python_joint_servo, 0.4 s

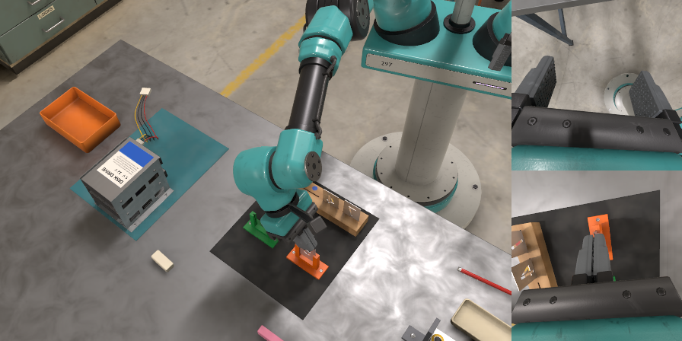R joints -4 65 37 9 69 -74, 859 -161 942, 13 48 -87, 96 -27 0, 0. L joints -10 3 129 145 -20 0, 449 136 1099, 54 -19 -82, -52 -84 -15, 94. Camera 1299 0 1838, -51 -29 -81, -39 92 -8
right.servo_j([-0.077, 1.143, 0.650, 0.156, 1.205, -1.286])
right.gripper.move(0.000)
left.servo_j([-0.182, 0.058, 2.246, 2.524, -0.348, 0.007])
left.gripper.move(0.094)

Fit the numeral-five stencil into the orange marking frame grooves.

right.servo_j([-0.074, 1.147, 0.666, 0.157, 1.181, -1.287])
right.gripper.move(0.014)
